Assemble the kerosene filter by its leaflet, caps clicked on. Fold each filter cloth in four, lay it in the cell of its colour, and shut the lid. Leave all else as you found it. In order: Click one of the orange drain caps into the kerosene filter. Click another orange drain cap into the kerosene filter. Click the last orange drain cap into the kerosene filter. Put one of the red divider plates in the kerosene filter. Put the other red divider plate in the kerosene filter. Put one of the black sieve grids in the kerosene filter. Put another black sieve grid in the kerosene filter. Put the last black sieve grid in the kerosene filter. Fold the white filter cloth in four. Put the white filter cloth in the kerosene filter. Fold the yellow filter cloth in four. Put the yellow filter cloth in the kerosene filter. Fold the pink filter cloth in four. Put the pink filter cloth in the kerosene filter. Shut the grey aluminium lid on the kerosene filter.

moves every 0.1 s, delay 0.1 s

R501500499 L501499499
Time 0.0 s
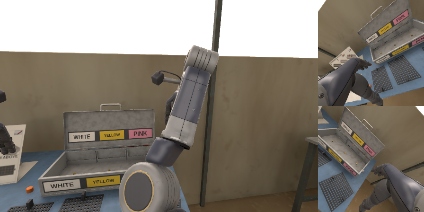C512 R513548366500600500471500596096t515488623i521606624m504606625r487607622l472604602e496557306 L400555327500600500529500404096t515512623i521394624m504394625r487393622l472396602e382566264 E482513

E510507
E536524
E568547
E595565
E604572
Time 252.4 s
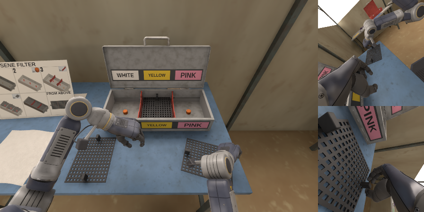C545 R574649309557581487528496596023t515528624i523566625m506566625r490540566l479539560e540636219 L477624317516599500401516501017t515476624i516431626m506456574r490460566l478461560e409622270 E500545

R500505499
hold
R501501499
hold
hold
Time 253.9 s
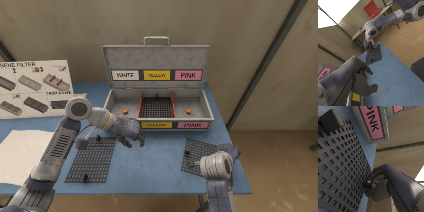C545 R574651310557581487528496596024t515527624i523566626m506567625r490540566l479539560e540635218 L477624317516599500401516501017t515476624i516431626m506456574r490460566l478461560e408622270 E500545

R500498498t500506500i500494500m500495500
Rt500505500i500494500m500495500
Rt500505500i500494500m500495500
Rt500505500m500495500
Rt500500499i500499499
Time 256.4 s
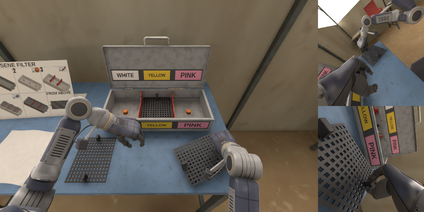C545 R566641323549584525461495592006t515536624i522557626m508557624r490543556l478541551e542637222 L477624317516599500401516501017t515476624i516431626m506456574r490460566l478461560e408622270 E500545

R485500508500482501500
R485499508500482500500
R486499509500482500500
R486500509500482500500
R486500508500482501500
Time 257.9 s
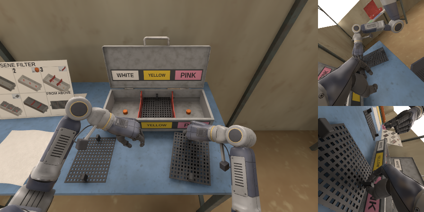C545 R538642339506583556402496518006t515536624i522557626m508556624r490543556l478541551e557638245 L477624317516599500401516501017t515476624i516431626m506456574r490460566l478461560e408622270 E500545

R490513502502491501500
R494516501502495500500
R497513499
R499507499501499500500
R500503499
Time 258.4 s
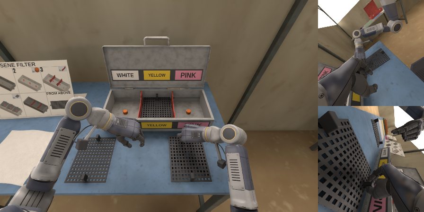C545 R532649341496581559400495499006t515536624i522556626m508557625r490543556l478541551e558638245 L477624317516599500401516501017t515476624i516431626m506456574r490460566l478461560e408622270 E500545

hold
hold
Rt505534483i498483493m497485492 L504500497t500498500i499502500
L508501495t500495499i500506498
L515502492t500498500i500502499
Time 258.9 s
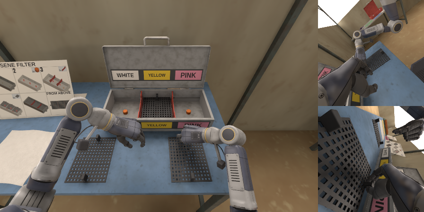C545 R532650341495581559400495499006t514536624i522557626m505557625r490543556l478541551e558638245 L478624316516599500401516501016t515475624i515432626m506456574r490460566l478461560e409622270 E500545

Rt506533484m501487494 L523503489e505502503
L531505485499500500500i500498501
L536506483
L539506481499499500500
Rm500485492 L540506480498499500500
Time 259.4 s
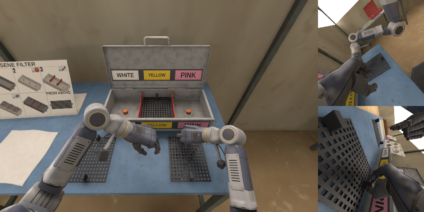C545 R532650341495581559400495499006t514536624i522557626m505557625r490543556l478541551e558638245 L493626309516599498401516501014t515474624i515432625m506456574r490460566l478461560e413624271 E500545

L541506480
R500500499 L540506480
L540506480499500500500
L540506481
L538510486499499499500e517498511
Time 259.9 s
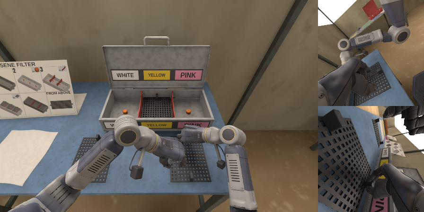C545 R532650341495581559400495499006t515536624i522557626m507557625r490543556l478541551e558638245 L515630298515599496401515500014t515474624i516432625m506456574r490460566l478461560e423626276 E500545

L535515492
L529522501
L523528506
Rm498484491 L512529506
L503526502
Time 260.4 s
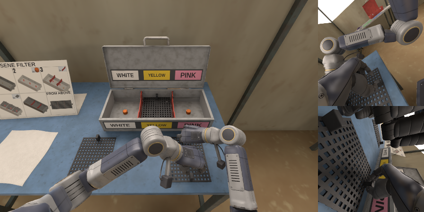C545 R532650341495581559400495499006t515536624i522557626m507557625r490543556l478541551e557638245 L531642296515599495401515499014t515474624i516432625m506456574r490460566l478461560e431626279 E500545

L499519500
L500511499
L500505500
Ri498483493m496483491
hold
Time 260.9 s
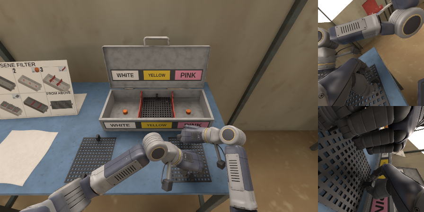C545 R532650341495581559400495499006t515536624i523557626m509557625r490543556l478541551e557638245 L532649297516599495401516499014t515474624i516432625m506456574r490460566l478461560e431629274 E500545

L499499499
Ri496486494m495482490 Lt500496500i500504500
Lt500495500i500505500
Rm496483491 Li500505500
Ri497485494m499486493 Lt500496500i500505500
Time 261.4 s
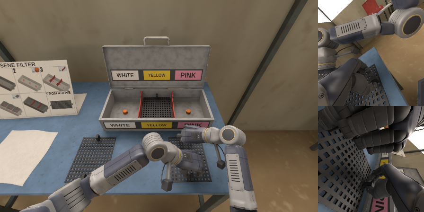C545 R532650341495581559400495499006t515536624i524557626m506557625r490543556l478541551e557638245 L532649297516599495401516499008t515470624i516436626m506456574r490460566l478461560e431629274 E500545

Ri497484493m498484491 Lt500496500i500505500
Ri497485494m496482490 Lt500496500i501505500
Rm498484491 Lt500496500i501506500
Lt500500499i500503500
Lt501490497i501511496m500500499r500500499l501500499
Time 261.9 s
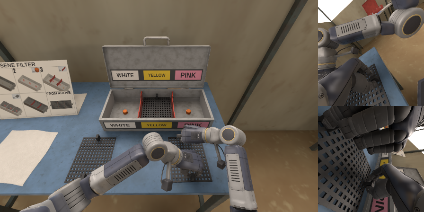C545 R532650341495581559400495499006t515536624i524557626m508557625r490543556l478541551e557638245 L532649297516599495401516499002t515466625i516442626m506456574r490460566l478461560e431629274 E500545

Rm495482490 Lt502479492i503520491m500500497r500500497l501500497
Lt503471488i505526487
Lt503472488i505525487m500500497r500500497l501500497
Rt505533484m498484491 Lt503472488i505526487m500500497r500500497l501500497
Lm500500497
